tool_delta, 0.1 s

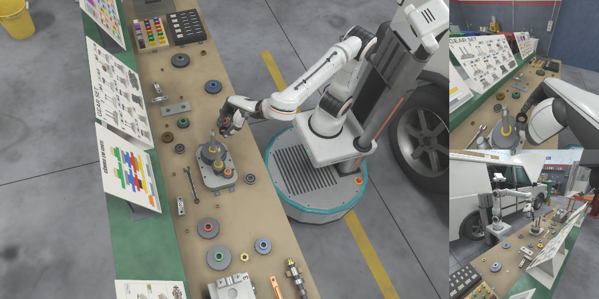R 6 1049 735, -43 88 -19, -41 0 91, 13, tips 22 42 177, 22 90 178, 10 64 89, -15 61 80, -31 59 72. Base. Camera 2060, 1 85 52, 100 -1 0

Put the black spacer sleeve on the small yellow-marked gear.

R521461472497499507487t502513497i502487496m500499500r500501500l501499500 B500500500
